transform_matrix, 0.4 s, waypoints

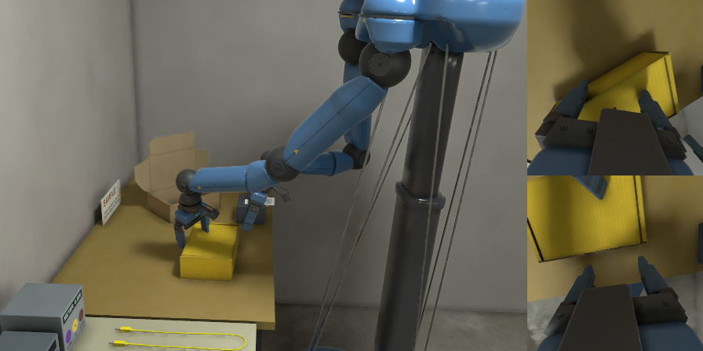R 392 -93 123, 31 0 -95, 0 -100 0, 80. L 564 -50 79, -1 -28 -96, -61 -76 23, 94. Base. Camera 317 1309 798, 2 -94 -34, -100 -4 4
right matrix: 0.951 -0.004 0.309 0.392 -0.005 -1.000 0.001 -0.093 0.309 -0.002 -0.951 0.123; gripper: 0.080
left matrix: 0.796 -0.605 -0.013 0.564 -0.585 -0.763 -0.276 -0.050 0.157 0.227 -0.961 0.079; gripper: 0.094
base: 0.000 0.000 0.000

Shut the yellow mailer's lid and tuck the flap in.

right matrix: 0.952 -0.004 0.307 0.393 -0.005 -1.000 0.001 -0.101 0.307 -0.002 -0.952 0.128; gripper: 0.060
left matrix: 0.755 -0.655 -0.009 0.561 -0.637 -0.730 -0.248 -0.043 0.156 0.193 -0.969 0.112; gripper: 0.075
